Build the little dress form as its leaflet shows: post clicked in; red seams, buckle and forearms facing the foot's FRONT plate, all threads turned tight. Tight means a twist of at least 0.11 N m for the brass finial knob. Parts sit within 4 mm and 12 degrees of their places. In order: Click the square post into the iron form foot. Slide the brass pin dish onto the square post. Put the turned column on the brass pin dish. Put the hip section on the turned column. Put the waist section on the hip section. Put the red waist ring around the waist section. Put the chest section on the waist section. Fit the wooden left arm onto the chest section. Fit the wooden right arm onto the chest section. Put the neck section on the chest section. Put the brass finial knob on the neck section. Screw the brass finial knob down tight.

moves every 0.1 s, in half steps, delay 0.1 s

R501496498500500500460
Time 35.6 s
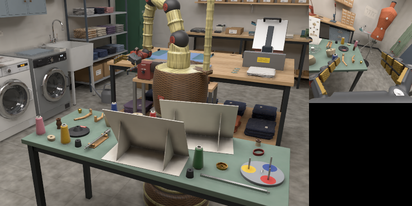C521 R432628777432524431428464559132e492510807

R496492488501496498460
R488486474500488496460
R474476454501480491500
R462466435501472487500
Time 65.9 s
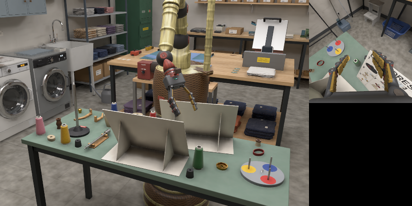C521 R536629565535575444411508455084e523495671

R599532502502490508500
R600532505502492508500
R600534505504492509500
R597540506504490509500
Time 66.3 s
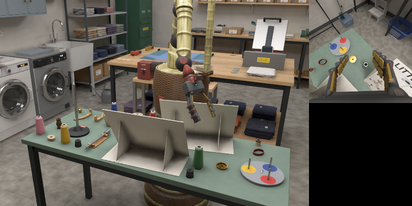C521 R559637565534579448414504449084e535499667

R587552504503490507500
R571570506503492507500
R549586504e534570453
R528596503
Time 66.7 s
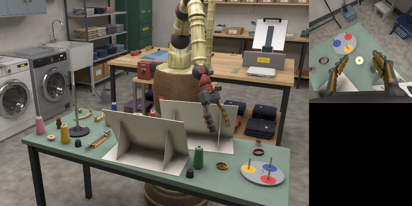C521 R577651565532582453417500444084e546507661

R510602504
R500600504
R497594505
R497584505
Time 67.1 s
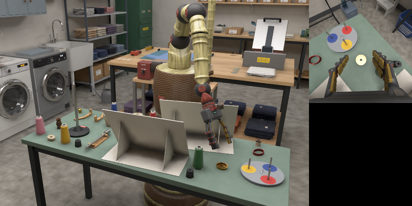C521 R579674565532582454418500443084e550525654

R496562502
R496538502
R496516502
hold
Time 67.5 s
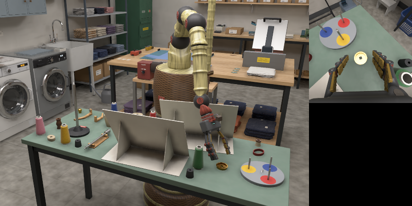C521 R579687565532582453418500443084e550538651

hold
hold
R501496503
hold
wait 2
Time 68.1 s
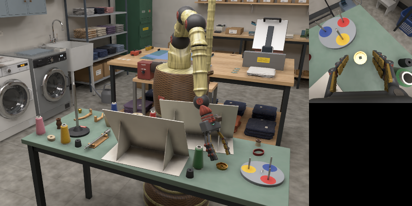C521 R579687565532582453417500444084e550539651

R499496506
R498496508
hold
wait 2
R502508501
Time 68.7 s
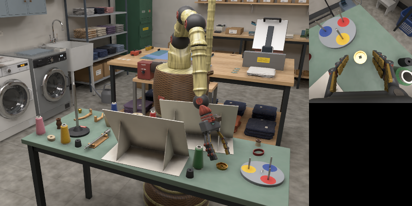C521 R579687566532582453417500444084e550539651

R504520498
R507530497500502500500
R507534497
R505528499497502501500
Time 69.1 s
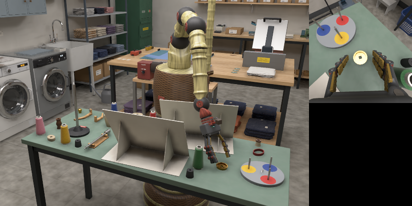C521 R580691564532582453417500444084e550543650

R504520500497502501500
R502508501
hold
hold
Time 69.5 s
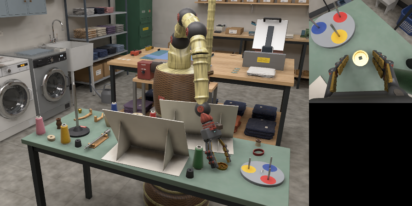C521 R581697564531582452417500445084e551548649

R501494503500500500462
hold
R501496503
hold
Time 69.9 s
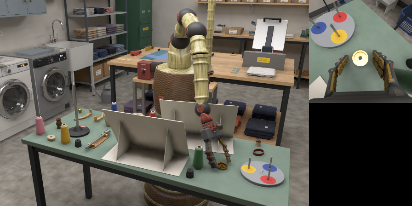C521 R581697563531582452417500445084e551548649

hold
hold
hold
hold
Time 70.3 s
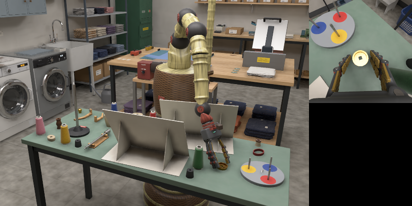C521 R581697563531582452417500445064e551548649

hold
hold
hold
hold
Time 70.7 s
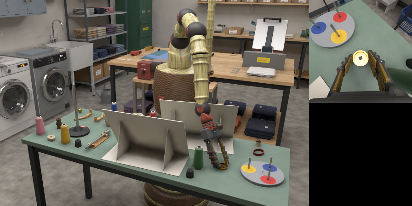C521 R580697563531582452417500445055e551548649

hold
hold
R500476504
R501452503
R501426503
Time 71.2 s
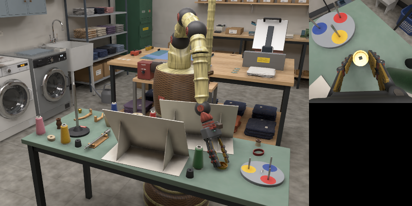C521 R580694564531582452416500445055e551547650

R501414505
R501400503
R502392501
R502386501
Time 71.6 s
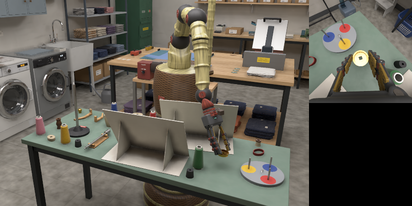C521 R580675564531582452416499445055e551532653

R498386503
R486388503
R470394503501502498500
R445408502501508498500
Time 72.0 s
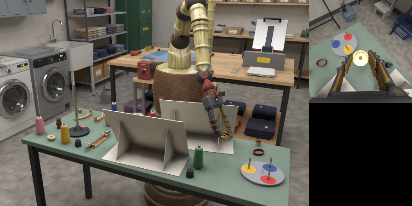C521 R578651564531582451416499445055e549512659

R423424502500512500500
R407440502498514499500
R398454501498516499500
R396460502498516499500
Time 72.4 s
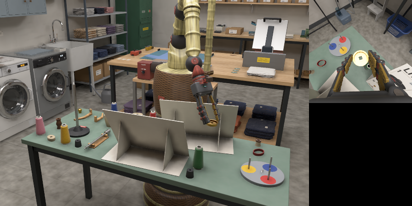C521 R561637563527581448412500453055e541499665

R397462503500514500500
R397460503500514500500
R397462503500516500500
R395462506498516499500
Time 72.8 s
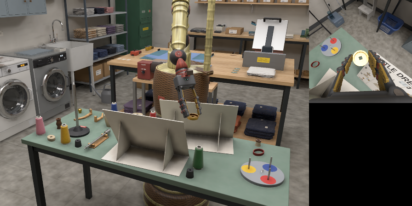C521 R538629563522581445407501463055e531493669

R396464509498516499500
R396464514498516499500
R396466516500516500500
R399468520499516502500
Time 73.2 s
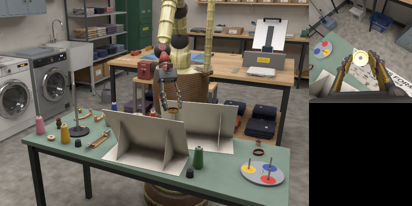C521 R515622565517580442403502475055e522489674

R398470522499516502500
R396472528500516500500
R397472531500516500500
R399474535500516500500
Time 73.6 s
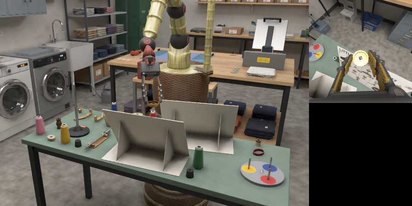C521 R492616570510580441401502486055e514486680

R400476537499516502500
R401476540499516502500
R403480544502516501500
R403482548502516501500
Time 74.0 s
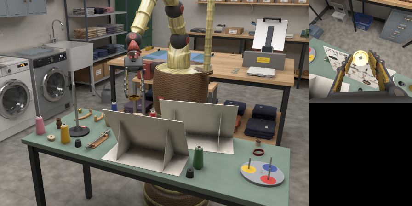C521 R470611578503580440400502498055e506484686

R403484551502516501500
R406484555500516500500
R408486559499516502500
R409488561499518502500
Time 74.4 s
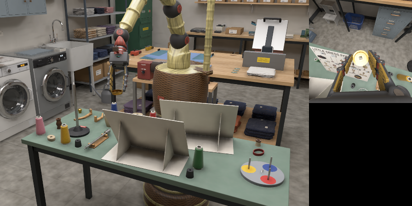C521 R448608588496580440401502510055e500482692

R410488562502518501500
R413490566502516501500
R415492570502516501500
R417494574502518501500
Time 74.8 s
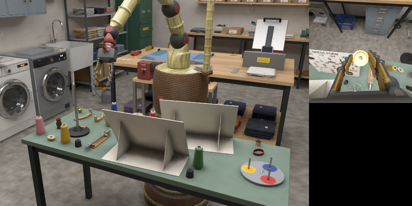C521 R429607602488580441402502522055e494481698

R420496578502518501500
R423498580502518501500
R425500581502518501500
R428502583503518502500
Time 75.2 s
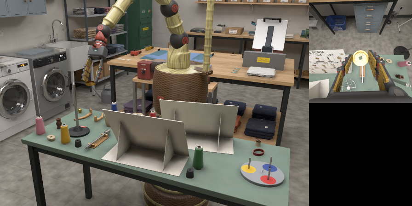C521 R411607619480581444406501535055e489481705

R429504586503518502500
R431504587502518501500
R432502585503516499500
R434502581503516499500
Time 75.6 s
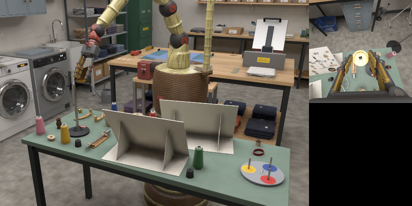C521 R395608637473581448412501547055e483482712

R437502576502516501500
R450502563502514501500
R463502550502512501500
R477506530
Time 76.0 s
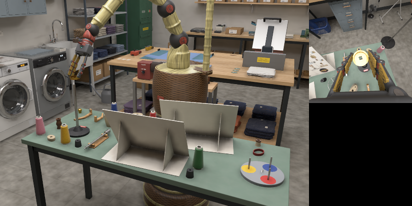C521 R382609653468582452417501556055e478483717

R490510517501504503500
R498514508
R503514502
hold
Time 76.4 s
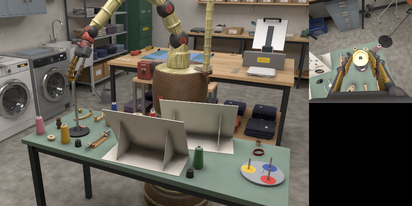C521 R379612656466582454419500558055e475485718

R504500500
hold
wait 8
R505496499
R507496497
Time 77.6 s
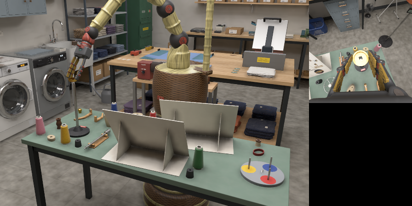C521 R379613656466582454419500558055e475485718

hold
hold
hold
R503502502
R504508505500498500500
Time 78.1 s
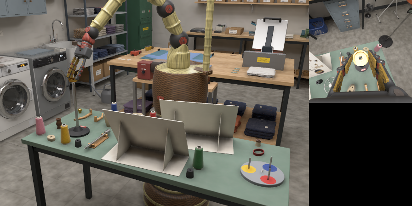C521 R379613655466582454419500558055e475485718

R504512505
R503512502
R504512500
R504512500
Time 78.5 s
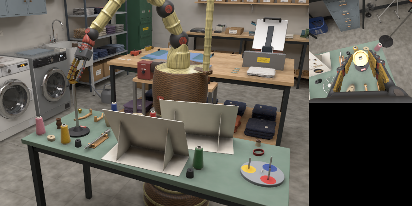C521 R379616656467582453418500557055e474487717

R503510502
R503506502
R503502499
R503502499
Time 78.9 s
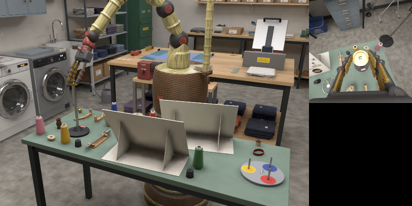C521 R379619656467582453418500558055e472488717

R504504500
R504504500
hold
hold
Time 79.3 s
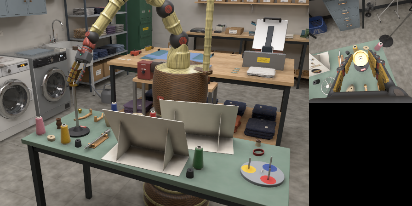C521 R379620656467582453418499558055e472489717

R504496500
hold
R504500500
R504516500
R504538500
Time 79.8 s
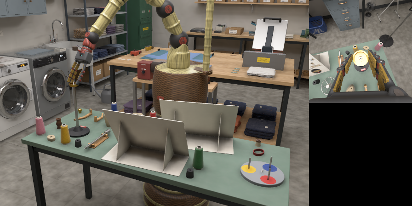C521 R379621656467582453418499558055e472489717

R503556499
R503566499
R504570500
R504570500
